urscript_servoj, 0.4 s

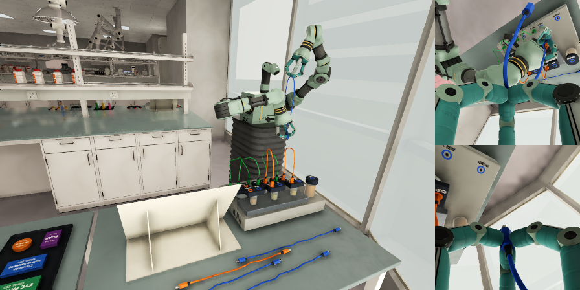R joints 94 49 -75 119 -106 96 139, 440 -131 327, 10 41 -91, 9 91 41, 8, tips 0 -14 131, 10 6 132, -9 5 132. L joints 125 -2 -54 60 -116 139 115, 379 -113 645, -5 -42 -90, 12 90 -43, 0, tips 0 8 133, 6 -4 133, -6 -5 133. Torso joints 417. Base. Camera 1283 -992 658, -84 42 -33, 44 90 4
servoj([1.6412, 0.8493, -1.3020, 2.0780, -1.8486, 1.6731, 2.4331]) # right
rq_move(241) # right
set_thumb([0.000, -0.014, 0.131]) # right
set_index([0.010, 0.006, 0.132]) # right
set_middle([-0.009, 0.005, 0.132]) # right
servoj([2.1754, -0.0392, -0.9485, 1.0468, -2.0213, 2.4285, 2.0027]) # left
rq_move(255) # left
set_thumb([0.000, 0.008, 0.133]) # left
set_index([0.006, -0.004, 0.133]) # left
set_middle([-0.006, -0.005, 0.133]) # left
set_torso([0.417])
set_base([0.000, 0.000, 0.0000])

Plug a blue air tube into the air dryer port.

servoj([1.6413, 0.8484, -1.3022, 2.0777, -1.8490, 1.6733, 2.4337]) # right
rq_move(255) # right
set_thumb([0.000, 0.001, 0.119]) # right
set_index([-0.011, -0.004, 0.116]) # right
set_middle([0.012, -0.003, 0.115]) # right
servoj([2.1756, -0.0382, -0.9486, 1.0475, -2.0212, 2.4287, 2.0025]) # left
rq_move(230) # left
set_thumb([0.000, -0.009, 0.119]) # left
set_index([-0.015, 0.009, 0.110]) # left
set_middle([0.015, 0.009, 0.110]) # left
set_base([0.000, 0.000, -0.0001])
